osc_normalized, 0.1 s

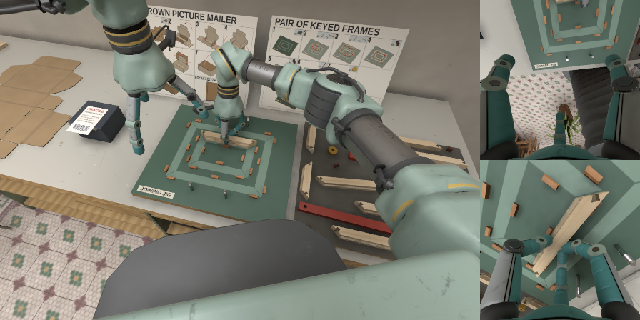R 574 -53 45, -17 7 -98, 92 -34 -18, 13, tips 0 -21 145, 4 10 141, -7 9 141. L 444 87 279, 0 0 -100, 0 -100 0, 142, tips 0 82 147, 71 -41 147, -71 -41 147. Base. Head -10 55. Camera 98 -11 604, 56 -10 -83, -17 -99 0

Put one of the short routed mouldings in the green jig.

[-0.003, 0.001, -0.008, -0.017, -0.049, -0.002, 0.82, 0.000, 0.000, 0.000, 0.000, 0.000, 0.000, 0.000, 0.000, 0.000, -0.002, 0.000, 0.001, 0.000, 0.000, 0.000, -1.00, 0.000, 0.000, 0.000, 0.000, 0.000, 0.000, 0.000, 0.000, 0.000, 0.000, 0.000, 0.000, 0.000, 0.000]
